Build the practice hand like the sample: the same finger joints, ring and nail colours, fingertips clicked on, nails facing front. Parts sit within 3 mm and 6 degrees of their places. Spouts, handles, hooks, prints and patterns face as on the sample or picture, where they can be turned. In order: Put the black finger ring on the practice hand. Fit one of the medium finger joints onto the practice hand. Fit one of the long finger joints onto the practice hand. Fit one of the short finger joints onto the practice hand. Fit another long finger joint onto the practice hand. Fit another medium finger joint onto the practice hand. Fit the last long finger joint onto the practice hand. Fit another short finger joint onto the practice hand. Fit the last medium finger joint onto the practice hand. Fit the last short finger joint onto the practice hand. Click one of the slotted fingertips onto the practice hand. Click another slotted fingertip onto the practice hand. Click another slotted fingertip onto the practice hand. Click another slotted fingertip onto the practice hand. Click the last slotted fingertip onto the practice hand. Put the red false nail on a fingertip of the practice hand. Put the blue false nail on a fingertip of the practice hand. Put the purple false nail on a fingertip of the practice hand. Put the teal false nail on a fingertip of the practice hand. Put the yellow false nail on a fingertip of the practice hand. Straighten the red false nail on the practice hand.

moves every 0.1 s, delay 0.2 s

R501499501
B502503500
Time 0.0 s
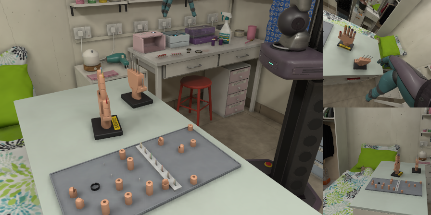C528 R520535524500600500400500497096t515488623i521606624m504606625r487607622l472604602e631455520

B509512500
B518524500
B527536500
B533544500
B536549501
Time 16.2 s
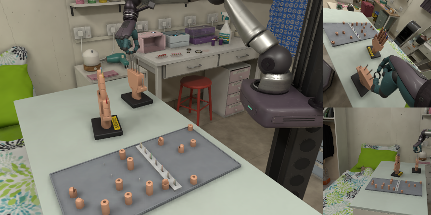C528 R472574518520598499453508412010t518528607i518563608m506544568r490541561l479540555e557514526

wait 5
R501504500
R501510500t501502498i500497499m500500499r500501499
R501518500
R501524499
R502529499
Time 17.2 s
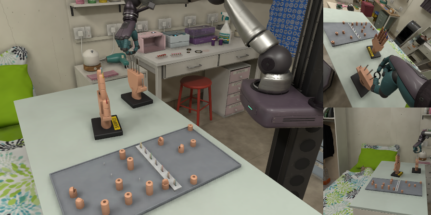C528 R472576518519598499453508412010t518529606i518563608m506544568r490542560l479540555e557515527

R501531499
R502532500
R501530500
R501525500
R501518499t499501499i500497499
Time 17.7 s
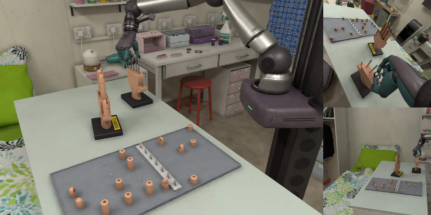C528 R472588518520598499453508412010t519529606i518564608m506544567r490542560l479540555e556518529

R501510499t500501500i500499500
Rt500499500i500501500
Rt500496501i500503500
Ri500504500
Rt500497500
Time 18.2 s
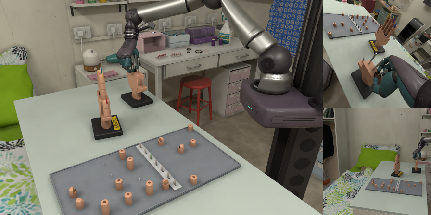C528 R472594518520598499453508412010t519529606i518564608m506544567r490542560l479540555e556519530

Rt500500499
Ri499503501
hold
hold
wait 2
Ri499502501
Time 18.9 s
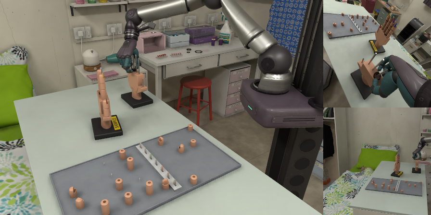C528 R472594518519598499453508412015t519526606i517568608m506544567r490542560l479540555e556519530

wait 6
Ri499501501
hold
R501499500
R501491500
R501481500i499501501
R501467499i500501500m500500501r500500501l500500501
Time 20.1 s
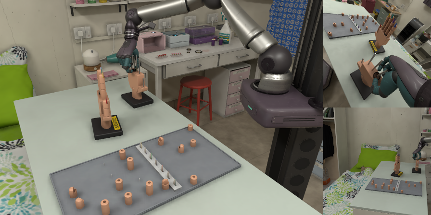C528 R472593518520598499453508412015t519526606i517568608m506544567r490542560l479540555e556519530

R501457498t499500500i500500499m500500504r500499503l500500502
R501452494501500501500m500500505r500499504
R501452489501501502500t499500500i500499499m500500505r500498503l500500502e509484491
R502458474502501505500r500499503l500500502
R503466461503502507500t499500500m500500502
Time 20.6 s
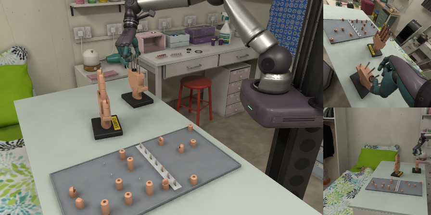C528 R472580517519598499453508412016t518526606i517569608m506544571r490541563l478540556e557515527

R503477455503502508500r500500502
R503485458503502507500m500500501l500500501
R502493471
Rl501499501
hold
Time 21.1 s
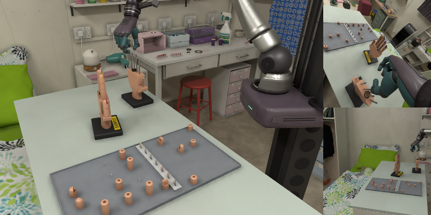C528 R472568502510599503450507414015t517526606i517568608m506544574r490540566l478540559e565504520

R501499499500500501500
hold
hold
hold
Rt500500501i500501502m500500501
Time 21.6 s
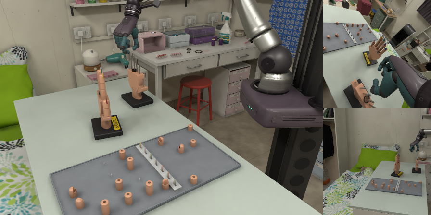C528 R472568501509600503450507414015t517526606i517568608m506544574r490540566l479539559e566503519

Rt501495508i500507510m499500510
Rt502482517i501521517m499510531
Rt501470516i502531514m499538546
Rt499469509i506528506m501554540
Rt497478501i503516500m501552520
Rt497490499i505506499m501529504
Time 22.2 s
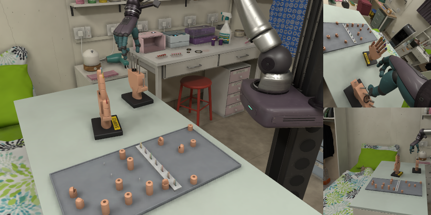C528 R472568501509600503450507414074t518498624i519600625m505574621r490540566l479539559e566503519

Rm500514500
Rt499499500i502500500
Rm500503500
R501496497t500510501i500491500m500489500
R502490492501500501500t500513501i500489500
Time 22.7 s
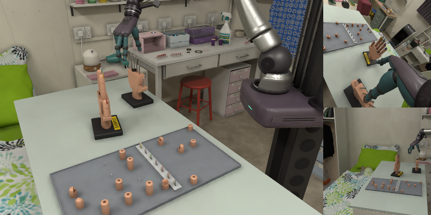C528 R472568501509600503450507414096t515488623i524603625m506606626r490540566l479539559e566503519

R502487480502501503500t500514501i500489500m500488500
R502488463503502507500i500490500m500488500
R503494447504502510500i500488500m500488500
R503502434505503512500t500502498i500489500m500488500
R504510428506503512500t500509500i500489500m500488500
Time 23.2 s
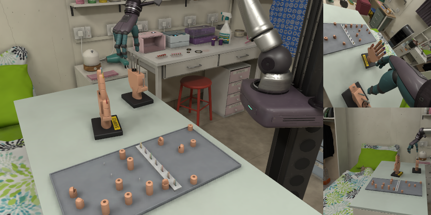C528 R472565494504600505448507415070t515504626i523588626m506589626r490540566l479539559e567500516

R504516425506503513500t500511500i500488500m500488500
R504520425506503513500t500511500i500488500m500488500
R504523426506503513500t500510500i500494500m500494500
R504526427506503513500t500510500i500495500m500494500
R504528429506504513500t500511500
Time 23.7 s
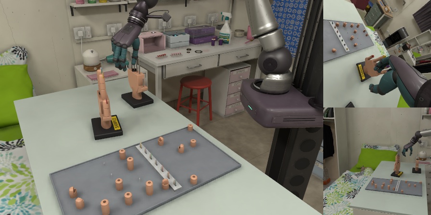C528 R472570465488598514444505417041t515515625i523570626m506571626r490540566l479539559e573492504

R503531430506504513500t500502499i500496499m500496499r500500499
R503532432506503512500t500503500i500499500m500499500r499500500e488500448
R503535435506502511500t500502500e486504444
R503536440506502511500e487507440
R503537444505502510500e491509432
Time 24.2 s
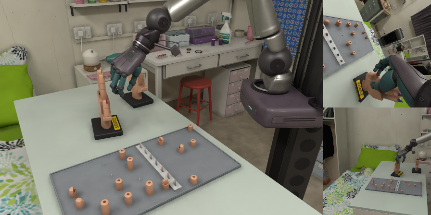C528 R472582437473593524439502421027t515524624i523566625m506566625r490540566l479539559e570490486

R503538450505502509500e497513425
R503539456504502508500e504518417
R503540462504501507500e511523412
R503539470503501506500
R502537479
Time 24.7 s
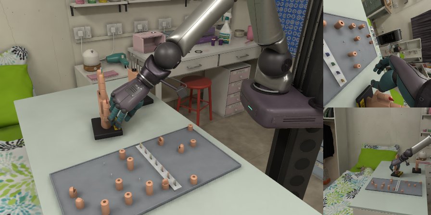C528 R472598416463587532436501423025t515526625i524566626m506567626r490540566l479539559e566494459

R501530488
R500521495
R500512499
R501505501500500501500
R501501501
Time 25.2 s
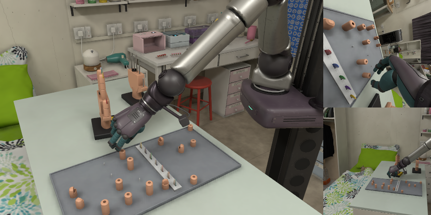C528 R472612408460585534436500423025t515526625i524566626m506567626r490540566l479539559e571506430

hold
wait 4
R501499502
hold
hold
R501499502
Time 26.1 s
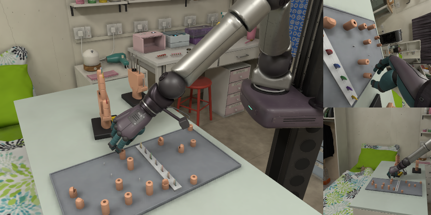C528 R472612409459585534436500423025t515526625i524566626m506567626r490540566l479539559e572507428

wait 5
R501503501
R501507501
R501511500
R501513501t500505500i500494500m500494500
R501513501
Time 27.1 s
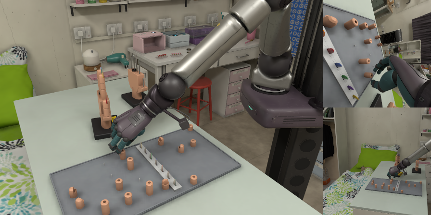C528 R472614409459585534436500423025t515526625i524566626m506567626r490540566l479539559e572509426

R501512501t500505500i500494500m500494500
Rt500505500i500494500m500494500
R500503501t499505500i500494500m500494500
Rt500502499i500498499m500498499
Rt501507498i499498499m500497498r500501499
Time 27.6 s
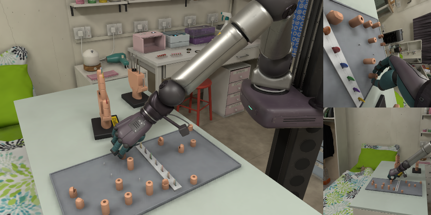C528 R472618409459585534436500423012t515531625i524559626m506559627r490540566l479539559e573513421

Rt501511496i499496498m500496497r501500497l500500497
Rt501512496i499495498m500495497l501500497
R501500501t501513496i499493497m500494497r500500497
Rt501512497i499493498r500500497l501501498
Rr500500497l500500498
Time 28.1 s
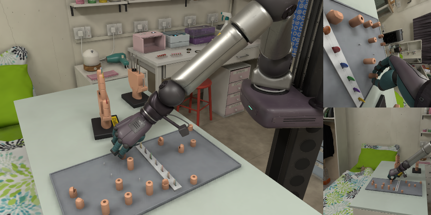C528 R472619409459585534436500423011t515533624i524559626m506559625r490540563l479539557e573513421

R501498501r500500497l500500498
R501492501r500500497l500500498
R501484502
R501474504r500501498l500501498
R501466509500501500500
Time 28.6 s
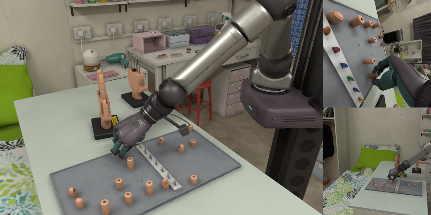C528 R472618409459585534436500423011t515533624i524558626m506559625r490540559l479540554e573512421

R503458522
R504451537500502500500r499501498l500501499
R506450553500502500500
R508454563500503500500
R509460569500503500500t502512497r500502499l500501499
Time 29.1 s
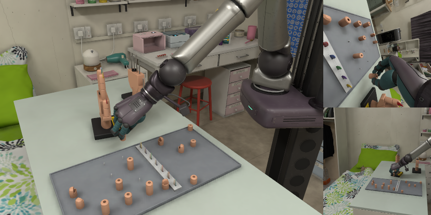C528 R473603416460585534435500424010t515533624i524558626m506559625r490541557l478541552e572500438

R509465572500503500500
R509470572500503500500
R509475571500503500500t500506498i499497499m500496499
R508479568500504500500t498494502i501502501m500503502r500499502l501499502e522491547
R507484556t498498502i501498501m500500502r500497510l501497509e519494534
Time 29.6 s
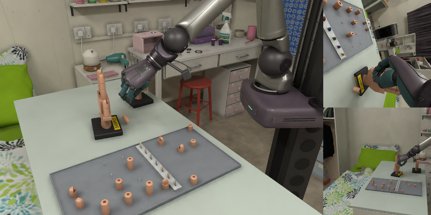C528 R476587447461585536432500427000t517543622i523553624m506553623r490543556l478542551e579487473

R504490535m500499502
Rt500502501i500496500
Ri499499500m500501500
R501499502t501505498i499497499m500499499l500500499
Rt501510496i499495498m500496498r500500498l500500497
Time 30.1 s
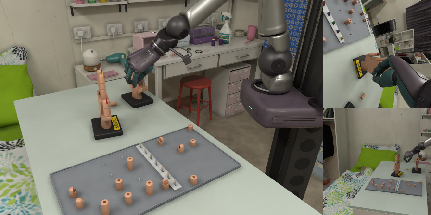C528 R478583461462585537430500429000t515541625i524551625m506552625r490540566l479539560e584485482

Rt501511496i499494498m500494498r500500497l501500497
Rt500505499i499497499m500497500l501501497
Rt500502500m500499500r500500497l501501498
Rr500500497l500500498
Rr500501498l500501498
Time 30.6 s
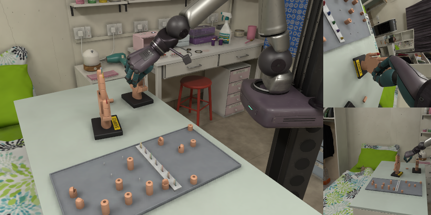C528 R478583461462585537430500429000t515543624i524551625m506551625r490540563l479540556e584485482

Rl500500499
Ri500498500
Rt500496501i501508502m499496496
Rt500480503i500525504m499488482r500500501l500500501
Rt499463502i496543501m499487465r500500502l500500502
Rt500455499i494544498m501494460r500501504l500499504
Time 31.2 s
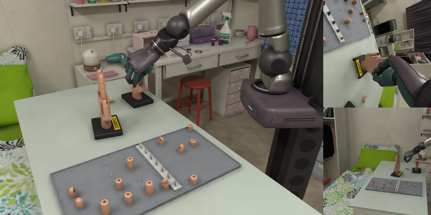C528 R478583461462585537430500429000t515540625i524554626m506550623r490541561l479540554e584485482

Rt501467497m501503470l500499504
Rt501479496i494516495r500500502
Rt500490497r500500502
Rm500502497r500499501
Rr500499501
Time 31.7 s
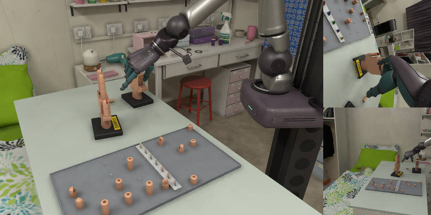C528 R478583461462585537430500429066t515492624i517603625m506542577r490541565l478539559e584485482

Rt500515501i499483502m500501498
Rt500517501i499481502
Rt500516501i500483501
Rt500513500i500488500
Rt500515500i500488500
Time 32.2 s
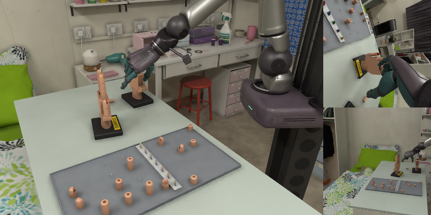C528 R478583461462585537430500429053t515500624i515592625m506544574r490540566l478539559e584485482

Rt500515500i500487500
Rt500511500i500488500
Rt500508500i500495500
Rt500501500i500495500
Rt500502500
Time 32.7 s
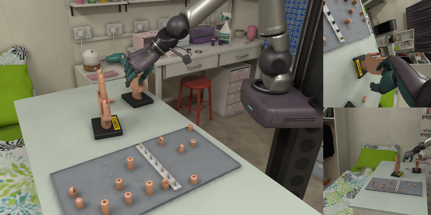C528 R478583461462585537430500429022t515521624i515572625m506544574r490540566l478539559e584485482

Ri500496500
Rt501507499i501493499m500500498r500500498l501500499
Rt500501500i500498500m500500501r499500500l500500501
Ri500501500m500500501r500500501
Rm500500501r500500501l500500501
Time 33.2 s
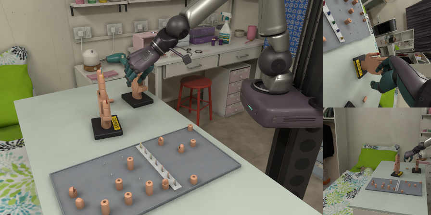C528 R478583461462585537430500429014t515526624i516566625m506544573r490540565l479539559e584485482

Rt500499500
hold
hold
R499492504499503500500
R495486508498508499500
R488484517496518497500
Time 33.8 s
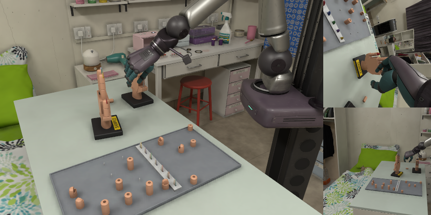C528 R478583461463585537429500429016t515525624i515568625m506544574r490540566l479539560e584485482

R481487525494527495500
R476494531492535495500
R474500535491538495500
R473506537490540497500
R473509538490540498500
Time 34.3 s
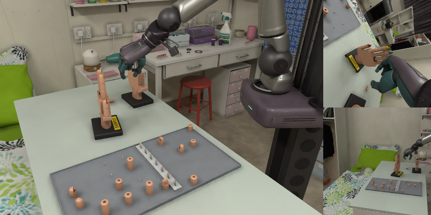C528 R471579470482590539409500459016t515525624i515568625m506544574r490540566l479539560e580486477

R473512538490540499500
R474514538490540500500
R475517539490540501500
R475520539490540502500
R475523539490540504500
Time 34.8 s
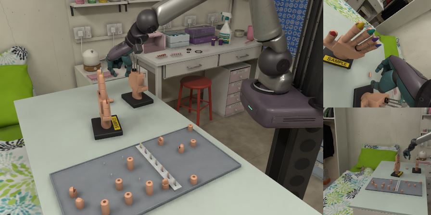C528 R462584484503595531400500509016t515525624i515568625m506544574r490540566l479539560e568491472

R475526539490540505500e458529495
R476529539491540506500e457533497
R477534539492540507500
R478540538493539508500
R479546535494536508500
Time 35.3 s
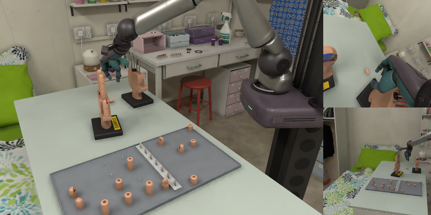C528 R451596500510599511424500565016t515525624i515568625m506544574r490540566l479539560e548504469

R484547528495529507500
R489544520497521505500
R494535511498512503500
R498526506
R500515502
